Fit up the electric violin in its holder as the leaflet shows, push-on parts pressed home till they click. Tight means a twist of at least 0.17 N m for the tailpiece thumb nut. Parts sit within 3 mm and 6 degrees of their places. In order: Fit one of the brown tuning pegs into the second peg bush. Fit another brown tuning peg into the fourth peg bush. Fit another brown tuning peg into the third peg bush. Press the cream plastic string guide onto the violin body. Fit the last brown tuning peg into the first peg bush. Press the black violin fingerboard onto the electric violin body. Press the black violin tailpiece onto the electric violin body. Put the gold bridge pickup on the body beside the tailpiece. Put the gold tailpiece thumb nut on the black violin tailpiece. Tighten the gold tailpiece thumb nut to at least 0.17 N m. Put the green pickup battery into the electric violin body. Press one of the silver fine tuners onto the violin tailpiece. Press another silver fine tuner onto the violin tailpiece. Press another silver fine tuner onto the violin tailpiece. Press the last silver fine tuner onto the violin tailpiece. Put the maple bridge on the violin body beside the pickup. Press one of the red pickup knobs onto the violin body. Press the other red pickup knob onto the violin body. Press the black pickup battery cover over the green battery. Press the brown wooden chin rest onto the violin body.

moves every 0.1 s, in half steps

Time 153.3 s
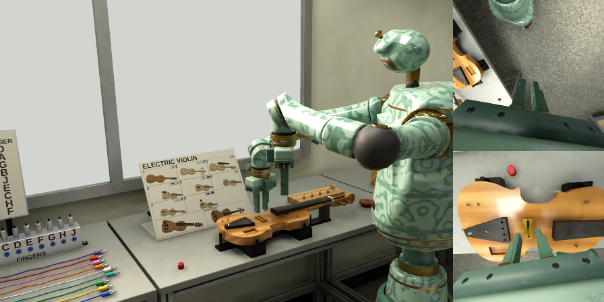C513 R523638621499600500575501566029e576569669 L531591525500600500488500401013e570547465

R500478500500436498500
R500478500500436500500
R502476500500436500500
R502472500500438498500
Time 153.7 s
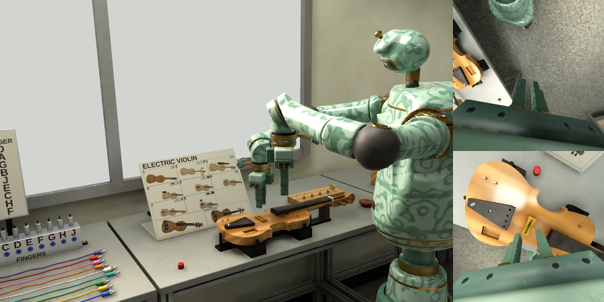C513 R523634621499600500536500593029e575564669 L531591525500600500488500401013e570547465

R500482500500458498500
R500492500500482500500
hold
hold
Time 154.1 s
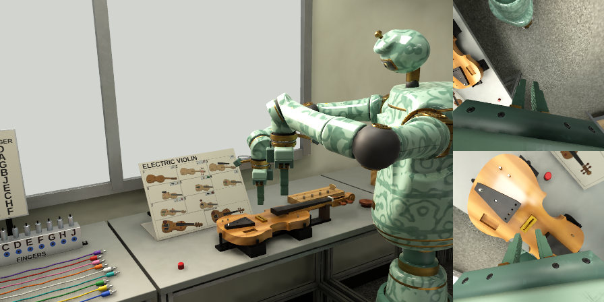C513 R523631621500600500517500599029e575562669 L531591525500600500488500401013e570547465

hold
hold
B501500501
B503498506
B506496515
